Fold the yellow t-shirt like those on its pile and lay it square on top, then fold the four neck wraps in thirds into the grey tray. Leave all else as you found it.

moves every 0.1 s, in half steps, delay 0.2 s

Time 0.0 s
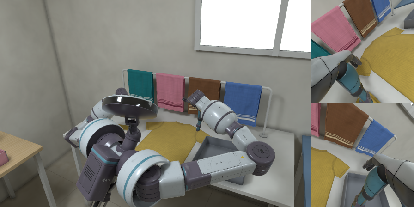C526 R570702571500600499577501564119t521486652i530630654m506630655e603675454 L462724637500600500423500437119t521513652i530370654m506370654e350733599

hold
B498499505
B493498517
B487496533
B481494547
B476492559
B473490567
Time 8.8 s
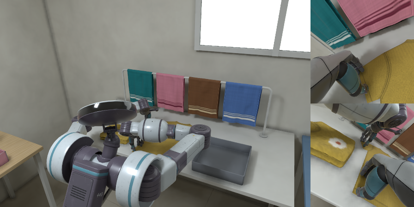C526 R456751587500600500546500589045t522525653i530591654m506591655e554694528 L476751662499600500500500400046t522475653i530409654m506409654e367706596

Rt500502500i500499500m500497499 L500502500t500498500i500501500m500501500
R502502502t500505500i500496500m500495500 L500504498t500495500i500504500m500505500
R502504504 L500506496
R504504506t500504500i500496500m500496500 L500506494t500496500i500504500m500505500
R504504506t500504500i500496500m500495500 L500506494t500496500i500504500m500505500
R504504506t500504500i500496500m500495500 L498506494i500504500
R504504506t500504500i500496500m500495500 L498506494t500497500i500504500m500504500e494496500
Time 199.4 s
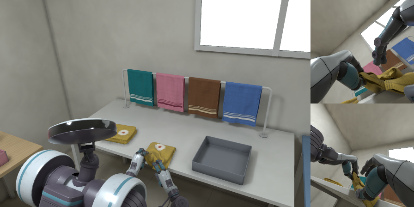C526 R489750527459518589492402516056t521520654i530596655m506596654e498793370 L474739551536526590491597476000t522456653i528433655m506437654e353800458

R485484513e507500512 L500486500498500500500e498496526
R489488511502502500500e506500508 L500488502
R492492508e504500506 L500492500
R496496504e502500504
Re500500502
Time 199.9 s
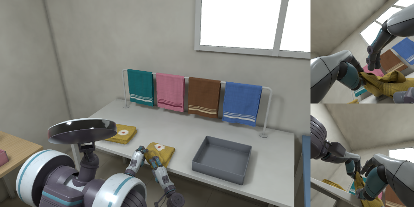C526 R485747531460518590493402516056t521520654i530596655m506596654e499793373 L474736551536527589490596475000t522456653i528433655m506437654e354799462

hold
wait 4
R500500496t500499500i500502500m500502500 L496500500
R500500494t500495500i500505500m500505500 L492502500
R501502490t501492500i500508500m500508500 L488502499500502500500
R499504488502502500500t501489500i500510500m500510500 L486504497
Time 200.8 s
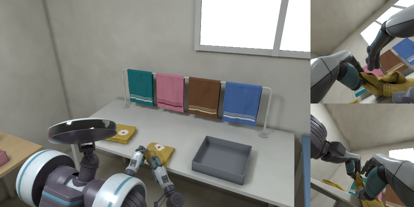C526 R484746531460517590493401516056t521519654i530596655m506596654e499793373 L474735551536527589490596475000t522456653i528433655m506437654e354799462

R499506484t500489500i500511500m500511500 L482506497502504500500
R499506482502502502500t500489500i500511500m500511500 L480508497504504498500
R501508484502502502500t500489500i500511500m500511500 L480510499504504498500
R503508486502502502500t500489500i500510500m500511500 L482510499
R503508488502502500500t500491500i500509500m500509500 L484510501502504498500
